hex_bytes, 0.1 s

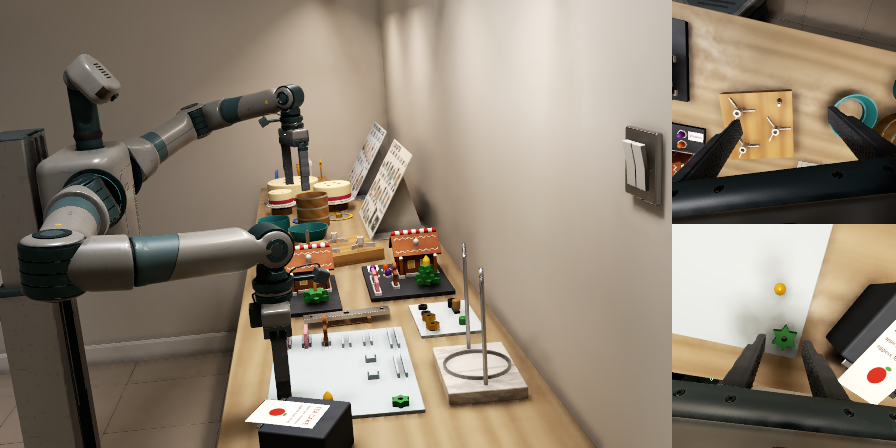R -140 588 1267, 0 100 0, 10 0 -99, 55. L -151 417 2322, 0 100 0, -40 0 92, 128. Base. Camera 643, -2 23 97, 100 8 0

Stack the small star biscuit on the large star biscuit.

80780286D80080080092A800800800800800800000800800800
